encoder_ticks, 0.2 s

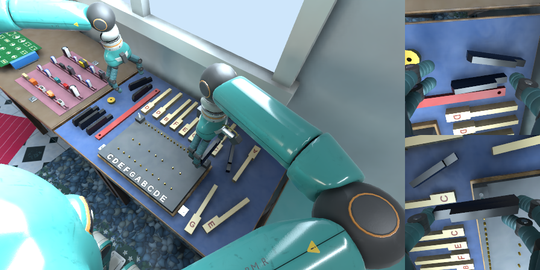R joints 124 64 -85 109 103 -84 -103, 480 -128 101, 0 -1 -100, -100 10 -1, 87, tips 0 -53 145, 12 59 146, -12 44 147. L joints 104 79 -73 100 -88 80 40, 559 280 63, 13 -3 -99, 98 -11 13, 91, tips 0 54 146, 12 -53 147, -12 -53 147. Torso joints 376. Base. Camera 188 -275 619, 50 29 -82, 59 -81 7
3459,2773,1076,3289,3221,1094,875,87,0,-53,145,12,59,146,-12,44,147,3229,2944,1223,3189,1045,2961,2498,91,0,54,146,12,-53,147,-12,-53,147,376,0,0,2048

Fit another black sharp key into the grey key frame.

3464,2711,1077,3342,3212,1116,990,74,0,-48,145,12,50,147,-12,48,147,3226,2942,1222,3187,1043,2958,2498,91,0,55,146,12,-54,147,-12,-54,147,378,0,0,2048
